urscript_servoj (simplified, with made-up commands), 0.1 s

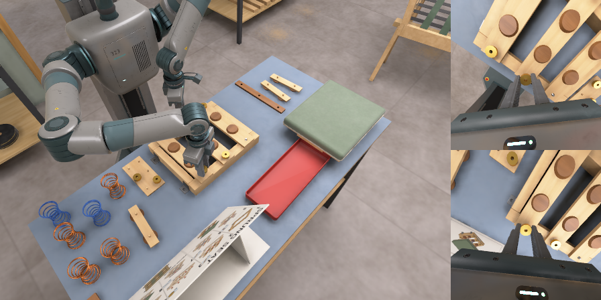R joints 102 24 -96 85 -79 90 -144, 667 -111 955, 0 0 -100, -41 91 1, 27. L joints 138 5 -127 122 128 -47 131, 423 -2 956, 0 0 -100, 72 -70 -1, 27. Torso joints 611. Base. Camera 1087 -396 1771, -42 39 -82, 70 71 -2
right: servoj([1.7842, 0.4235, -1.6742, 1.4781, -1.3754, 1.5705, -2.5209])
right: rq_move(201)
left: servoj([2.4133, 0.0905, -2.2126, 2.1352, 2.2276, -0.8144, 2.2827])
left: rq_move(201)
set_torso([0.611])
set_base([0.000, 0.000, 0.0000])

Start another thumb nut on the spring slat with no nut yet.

right: servoj([1.7719, 0.4285, -1.6792, 1.4847, -1.3861, 1.5596, -2.5190])
right: rq_move(227)
left: servoj([2.4013, 0.0774, -2.2270, 2.1398, 2.2082, -0.7915, 2.2968])
left: rq_move(227)
set_base([0.000, 0.000, -0.0001])
